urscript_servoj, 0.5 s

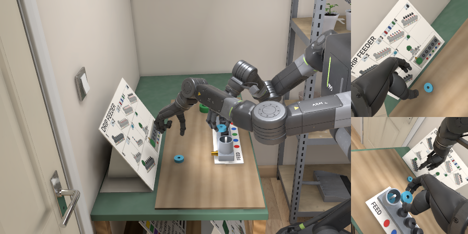R joints 40 21 -35 120 28 -100 28, 453 -83 138, 1 0 -100, 93 36 1, 31, tips 15 21 124, 24 67 125, 6 66 126, -10 43 56, -22 42 51. L joints 83 5 -80 59 57 -61 35, 636 -54 146, 0 0 -100, -92 39 0, 62, tips 15 -8 125, 24 -85 126, 6 -85 125, -10 -40 66, -21 -39 60. Torso joints 299. Base. Camera 565 1095 843, 4 -87 -49, -100 -1 -7
servoj([0.6911, 0.3595, -0.6132, 2.0914, 0.4909, -1.7388, 0.4846]) # right
rq_move(173) # right
set_thumb([0.015, 0.021, 0.124]) # right
set_index([0.024, 0.067, 0.125]) # right
set_middle([0.006, 0.066, 0.126]) # right
set_ring([-0.010, 0.043, 0.056]) # right
set_little([-0.022, 0.042, 0.051]) # right
servoj([1.4449, 0.0837, -1.3896, 1.0270, 0.9952, -1.0724, 0.6071]) # left
rq_move(90) # left
set_thumb([0.015, -0.008, 0.125]) # left
set_index([0.024, -0.085, 0.126]) # left
set_middle([0.006, -0.085, 0.125]) # left
set_ring([-0.010, -0.040, 0.066]) # left
set_little([-0.021, -0.039, 0.060]) # left
set_torso([0.299])
set_base([0.000, 0.000, 0.0000])

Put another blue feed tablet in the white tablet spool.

servoj([0.6737, 0.3139, -0.6736, 2.1086, 0.4453, -1.7501, 0.5190]) # right
rq_move(212) # right
set_thumb([0.015, 0.032, 0.122]) # right
set_index([0.023, 0.063, 0.124]) # right
set_middle([0.006, 0.060, 0.123]) # right
set_ring([-0.011, 0.042, 0.057]) # right
set_little([-0.021, 0.042, 0.051]) # right
set_middle([0.006, -0.086, 0.125]) # left
set_ring([-0.010, -0.040, 0.065]) # left
set_base([0.000, 0.000, 0.0005])
